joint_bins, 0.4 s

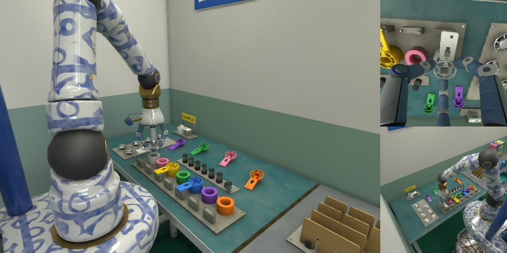R joints -66 17 -34 122 14 44 -39, 358 222 72, 1 1 -100, 46 89 1, 36, tips 0 -24 146, 24 14 146, -23 13 146. Torso joints 457. Base. Camera -41 -468 416, 61 73 -32, 77 -64 -1

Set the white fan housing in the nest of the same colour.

128 128 129 129 128 127 126 39 128 127 129 130 129 130 126 130 129 128 128 128 128
